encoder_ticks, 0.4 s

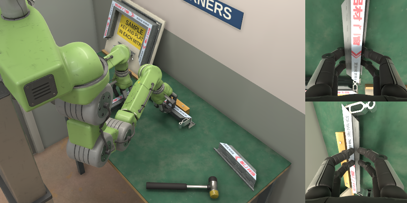R joints -29 -5 49 57 140 94 0, 565 15 58, 42 1 -91, -91 -1 -42, 5, tips 18 -11 147, 18 11 147, -18 12 148, -18 -11 148. L joints 1 -21 59 63 44 -126 -44, 455 206 29, -1 1 -100, -4 100 1, 14, tips 19 15 145, 18 -16 146, -18 -16 146, -18 14 146. Torso joints 789. Base. Camera -201 -810 1119, 47 57 -68, 77 -63 0
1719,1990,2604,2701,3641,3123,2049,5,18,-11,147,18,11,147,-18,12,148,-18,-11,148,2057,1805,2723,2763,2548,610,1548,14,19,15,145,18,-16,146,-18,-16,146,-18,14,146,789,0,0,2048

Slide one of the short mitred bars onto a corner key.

1719,1993,2602,2698,3639,3120,2050,4,18,-11,147,18,9,147,-18,10,147,-18,-11,147,2059,1819,2711,2758,2542,627,1535,0,19,-9,133,18,22,126,-18,21,123,-18,-21,125,789,0,0,2048
